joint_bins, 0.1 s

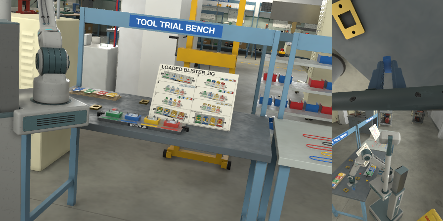R joints -75 37 -14 117 19 27 47, 252 402 908, 0 1 -100, 1 -100 -1, 13. Torso joints 593. Base. Camera -677 -1470 1423, 66 70 -26, 74 -66 11

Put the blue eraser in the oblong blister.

138 121 128 136 124 128 114 17 128 128 128 128
